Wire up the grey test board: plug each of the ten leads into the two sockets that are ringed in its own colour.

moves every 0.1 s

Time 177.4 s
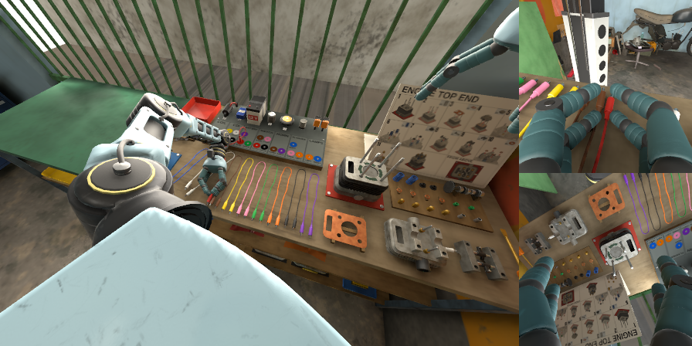C554 R585541318500600500426500567112t519434631i519566631m481566631r481434631e568514248 L453637330494526404400500506009t519512631i519487631m481487631r481513631e435565337 E543554

Lt500495500i500505500m500504500r500496500
L500500499500500500500i500505500
Lt500495500i500505500m500505500r500496500
Lt500495500i500505500m500505500r500495500
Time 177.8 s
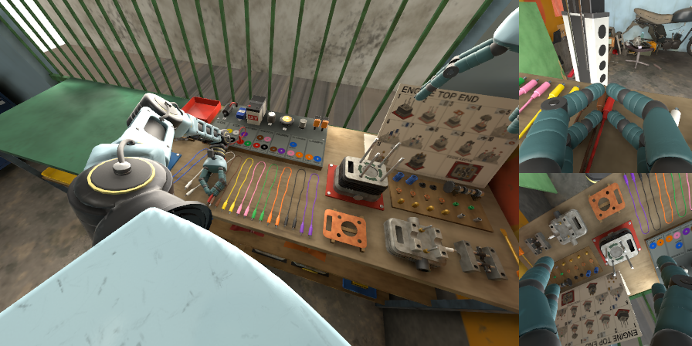C554 R585541318500600500426500567112t519434631i519566631m481566631r481434631e567514248 L453637330494526404400500506000t519508631i519492631m481489631r481510631e434565337 E543554

L499501498t500495500i500505500m500506500r500495500
L499503498t500495500i500506500m500502499r500501500
Lt500494499i500507499r500501499
Lt500495497i500508496m500509496r500492497
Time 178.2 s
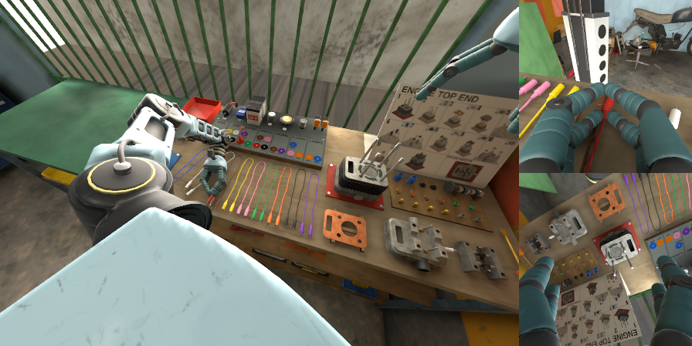C554 R585541318500600500426500567112t519434631i519566631m481566631r481434631e567514249 L453637331494525403400500506000t519505632i519493633m481489632r481509631e435566337 E543554

Lt500492495i500514493m500514495r500487495
Lt500489494i500517491m500517493r500484494
hold
Lm500517493
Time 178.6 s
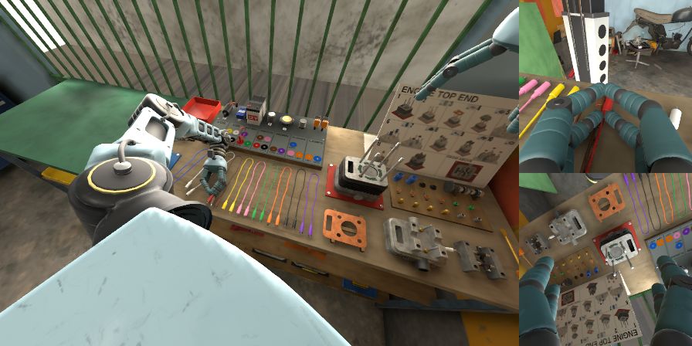C554 R585541318500600500426500567112t519434631i519566631m481566631r481434631e567514249 L453637331494525403400501507000t519505631i519494632m481490632r481507631e435566337 E543554

hold
L500499499500500500500
Lt500490495
Lr500486493
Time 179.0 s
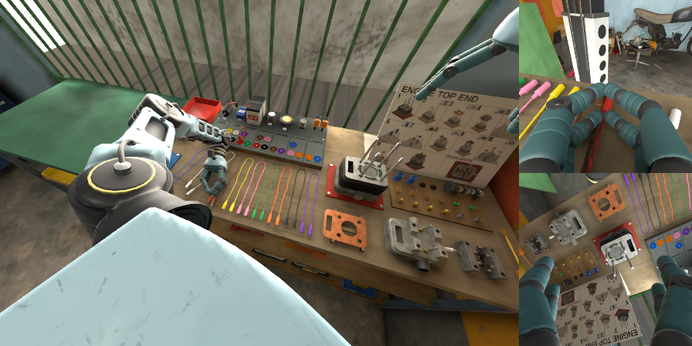C554 R585541318500600500426500567112t519434631i519566631m481566631r481434631e567514249 L454637331494525403400501507000t519505631i519494632m481490632r481507631e435566337 E543554

hold
hold
hold
hold
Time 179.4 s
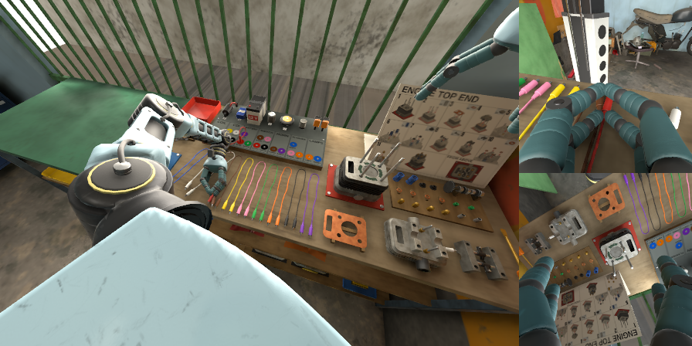C554 R585541318500600500426500567112t519434631i519566631m481566631r481434631e567514248 L454637331494525403400501507000t519505631i519494632m481490632r481507631e435566337 E543554

hold
L500499499
hold
hold
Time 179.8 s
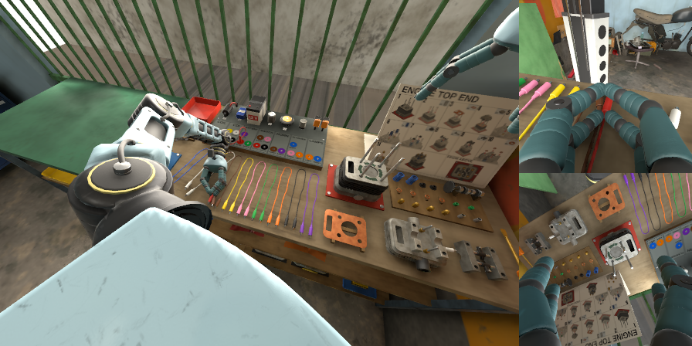C554 R585541318500600500426500567112t519434631i519566631m481566631r481434631e568514248 L454637331494525403400501507000t519505631i519494632m481490632r481507631e435566337 E543554

hold
hold
Lt500492496i500514493m500514493r500488494
Lt500499498i500505496m500507496r500496497
